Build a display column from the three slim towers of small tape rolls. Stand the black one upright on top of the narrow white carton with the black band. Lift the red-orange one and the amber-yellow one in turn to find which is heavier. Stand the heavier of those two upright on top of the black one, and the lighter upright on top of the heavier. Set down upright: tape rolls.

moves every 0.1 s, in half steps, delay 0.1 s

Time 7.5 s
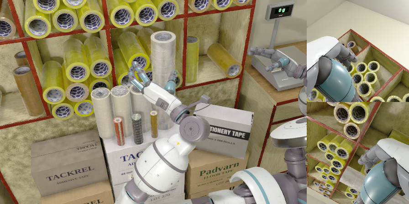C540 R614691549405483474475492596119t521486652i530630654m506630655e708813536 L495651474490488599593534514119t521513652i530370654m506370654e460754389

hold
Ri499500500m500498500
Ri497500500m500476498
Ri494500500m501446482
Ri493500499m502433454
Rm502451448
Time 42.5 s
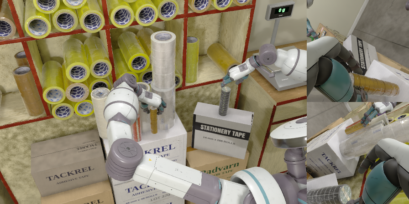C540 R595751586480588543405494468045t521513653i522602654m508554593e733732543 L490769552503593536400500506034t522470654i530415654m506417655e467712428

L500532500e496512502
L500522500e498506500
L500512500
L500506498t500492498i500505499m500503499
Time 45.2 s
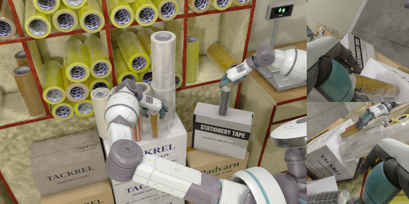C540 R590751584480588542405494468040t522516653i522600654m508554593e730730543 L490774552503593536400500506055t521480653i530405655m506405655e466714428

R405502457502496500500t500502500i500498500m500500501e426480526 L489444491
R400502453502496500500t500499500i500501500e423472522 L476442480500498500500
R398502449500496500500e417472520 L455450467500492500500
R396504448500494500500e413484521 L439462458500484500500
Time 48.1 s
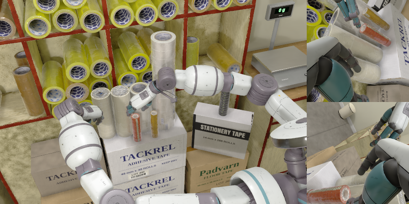C540 R470755541472588538414494449038t522518653i522598654m508554593e618724536 L416755515472592527431500428055t521480653i530405655m506405655e461731390

R493516517500496500500
R492526523500494500500
R492534525500494502500
R494538521e494526504
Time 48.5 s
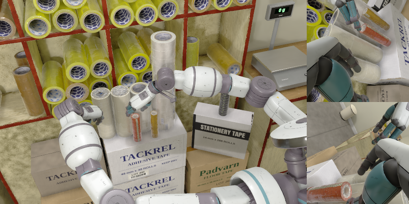C540 R469759544470588537416494446038t522518653i522598654m508554593e616727536 L416755515472592527431500428055t521480653i530405655m506405655e461731390

R497538512500498500500e500518504
R498536502
R500538500
R500534500
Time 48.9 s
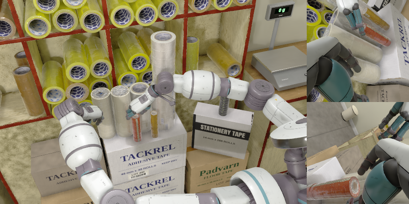C540 R468767546470588536417494445038t522518653i522598654m508554593e616732537 L416755515472592527431500428055t521480653i530405655m506405655e461732390

R502530500
R500520500
R500510500
hold
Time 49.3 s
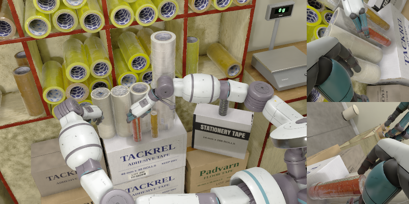C540 R468772546470588537417494445038t522518653i522598654m508554593e616736537 L416755515472592527431500428055t521480653i530405655m506405655e461732390

hold
Rt500503500i500497500
Rt500505500i500496500
Ri500496500
Rt500504500i500496500
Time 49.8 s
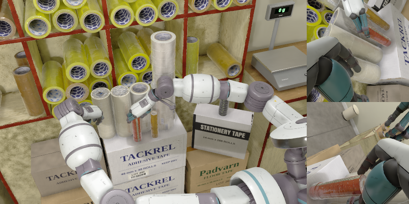C540 R468772546470588537417494445033t522521653i522595654m508554593e616736538 L416755515472592527431500428055t521480653i530405655m506405655e461732390

Rt500504500i500496500
Ri500496500
Rt500504500i500496500
Rt500504500i500496500
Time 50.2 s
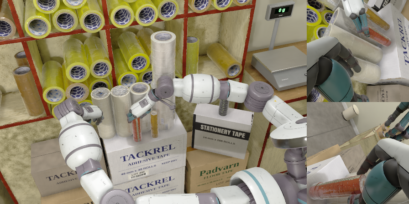C540 R468772546470588537417494445027t521525653i522590655m508554593e616736538 L416755515472592527431500428055t521480653i530405655m506405655e461732390

Rt500499500i501496500
Rt500503500m500500499
Rt501508499i501493499m500500496
Rt501513498i501490498
R500496500m500500496
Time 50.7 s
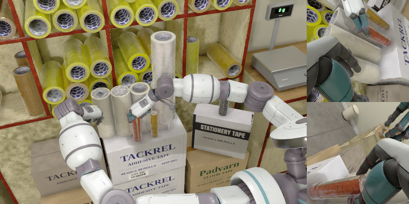C540 R468772546470588537417494445026t521525653i523588655m509554592e616736538 L416755515472592527431500428055t521480653i530405655m506405655e461732390

R500492500t501513498i501488498m500500496
R500482500m500500496
R500472500m500500496
R500466500m500500496e496478494
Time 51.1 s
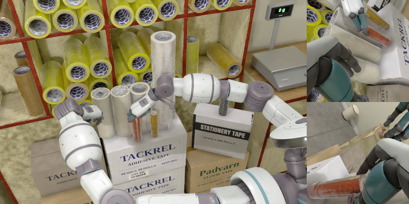C540 R468771546470588537417494445024t522527653i522588655m509555586e616735537 L416755515472592527431500428055t521480653i530405655m506405655e461732390

R500470498e496478494
R500478498m500500496
R500490500
hold
